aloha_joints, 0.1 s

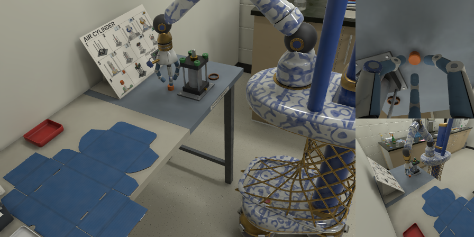R joints -4 42 23 91 -19 52 78, 540 181 870, 0 0 -100, 72 -69 -1, 40, tips 0 -28 147, 24 14 146, -24 14 146. Torso joints 507. Base. Camera -215 1106 1580, 49 -62 -61, -82 -56 -10
[-0.077, 0.732, 0.404, 1.580, -0.336, 0.902, 1.362, 0.28, 0.000, -0.028, 0.147, 0.024, 0.014, 0.146, -0.024, 0.014, 0.146, 0.507, 0.000, 0.000, 0.000]

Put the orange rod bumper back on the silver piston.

[-0.077, 0.736, 0.403, 1.579, -0.336, 0.904, 1.360, 0.28, 0.000, -0.028, 0.146, 0.024, 0.014, 0.146, -0.024, 0.014, 0.146, 0.507, 0.000, 0.000, 0.000]
